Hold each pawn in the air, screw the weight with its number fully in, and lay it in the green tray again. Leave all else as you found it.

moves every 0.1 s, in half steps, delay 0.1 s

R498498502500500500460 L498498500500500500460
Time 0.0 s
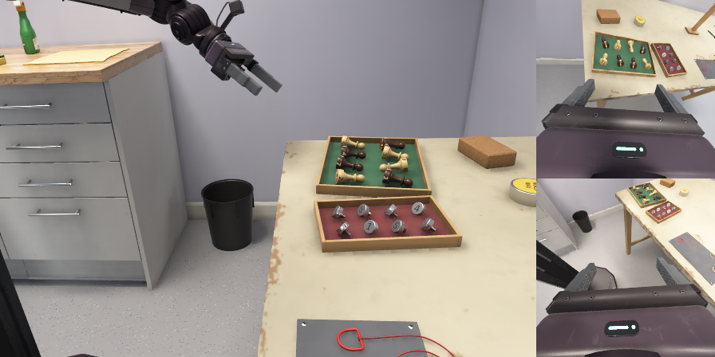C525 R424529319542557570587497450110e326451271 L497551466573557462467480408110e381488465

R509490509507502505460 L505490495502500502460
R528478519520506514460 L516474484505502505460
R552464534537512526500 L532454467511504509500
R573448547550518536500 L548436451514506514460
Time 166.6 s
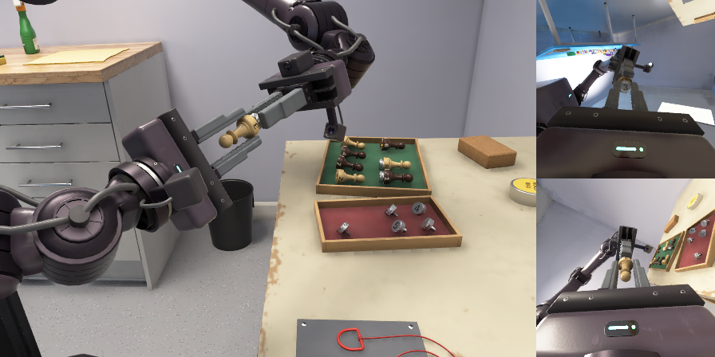C525 R492537369562485577537592488026e372535299 L493536371440515422571466439019e470488473

R496494504570482587500 L496498500430516407500
R496496504570482589500 L496500498430516407500
R496496504570482589500 L496498498432516409500
R496496504570480589500 L496498500432518409500
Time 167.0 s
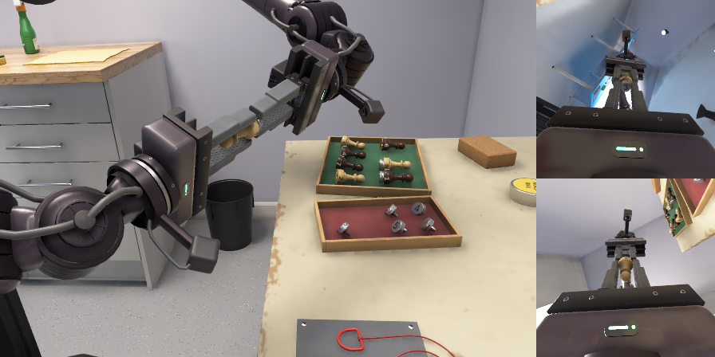C525 R492537369563486577470587540026e371540305 L493536371440515422517406469019e470488473

R498496504570480589500 L496498500432518408500
R498498504570480589500 L496500500430516409500
R496498504568482589500 L496498500430516409500
R496496504568482589500 L496498500432516409500
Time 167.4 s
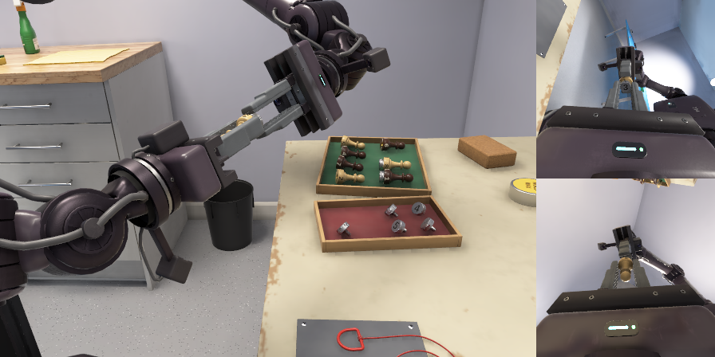C525 R492537369561487578424518562026e372544312 L493537370439515422451416522019e471488473

R498498504570482589500 L496498502432516409500
R498498504570482589500 L496498500432516408500
R498498504570482589500 L496498500430516407500
R498498504556486571500 L494496499444514427500
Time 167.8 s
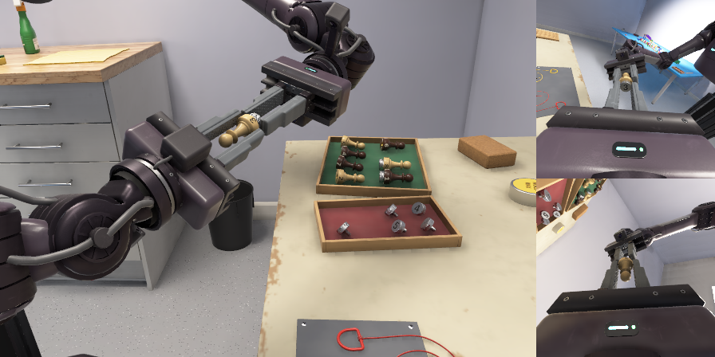C525 R492537369560486579433437539026e375546320 L493537370440515422420486559019e471488473

R498498504528492535500 L494496501472508463500
hold
hold
L494498499500500500512
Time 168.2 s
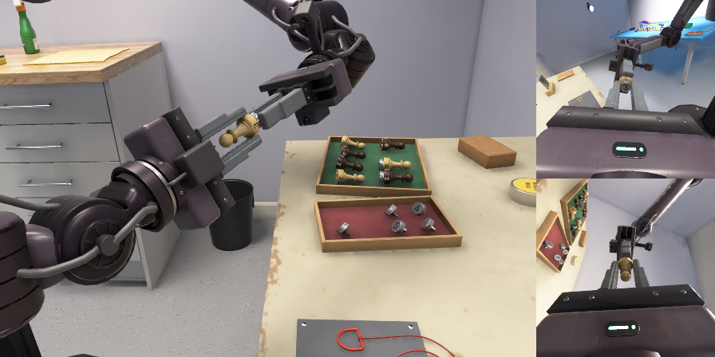C525 R492537369559485579457411515026e376547324 L493537370440515422427529562019e471488473

hold
hold
hold
hold
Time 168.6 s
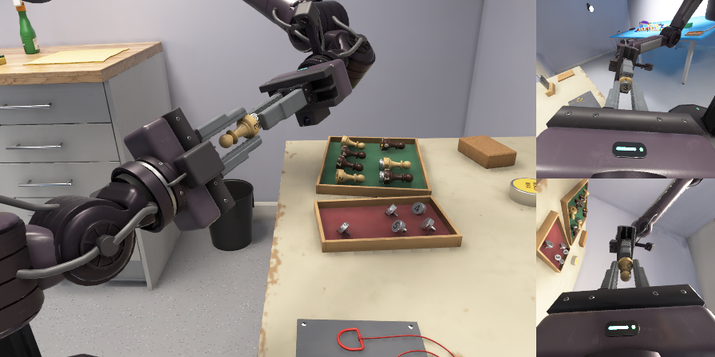C525 R492537369559486579457411516026e376547324 L493537370440515422427529562019e471488472

hold
R496498500496502496500 L496496502504498504500
R496498500474508465500 L496496504528492535500
R496498500446514429500 L495496505554486571500
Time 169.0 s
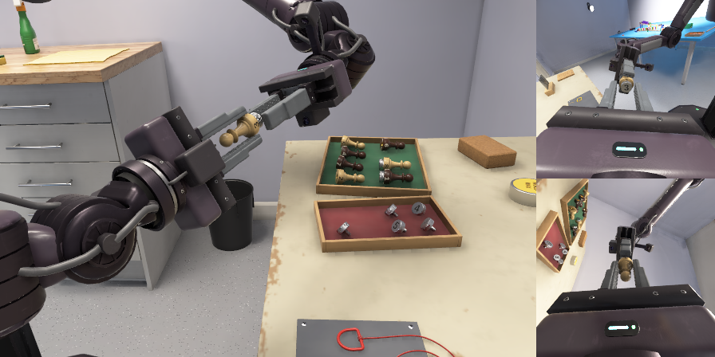C525 R492537369559486580456412517026e376547324 L493537370440515422426527562031e471488473

R496496498434516414500 L496496504566484586500
R496498500430518411500 L496498502568482589500
R496498500430518411500 L496498502568482591500
R496498502430518411500 L494496503570482591500
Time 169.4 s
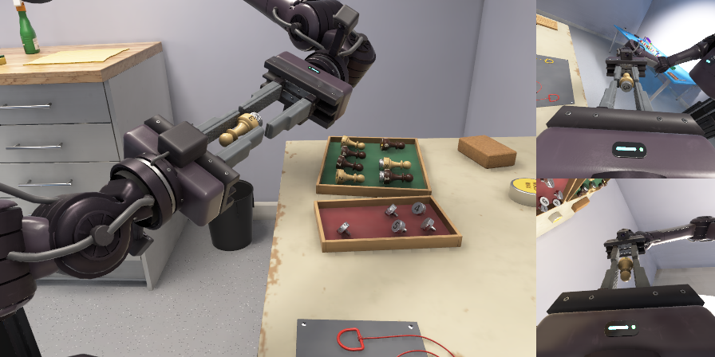C525 R492537369560487579422468554026e374545317 L494537370440515422426453548031e471488473

R496496502430518411500 L494496501570482589500
R496498502430518411500 L496498502570482589500
R496498500430516411500 L496498502568482591500
R496500500432516411500 L496498502568482591500
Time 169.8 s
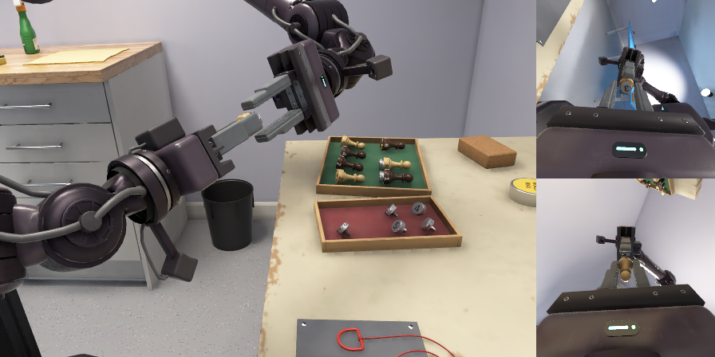C525 R492536369562487578437552558026e371543309 L494537371440516422475403499031e471488473

R496498500432518409500 L494498501570482589500
R496498500430518409500 L494496501570482589500
R496498500430518411500 L494496501568482591500
R498498502432518411500 L494498501568482591500
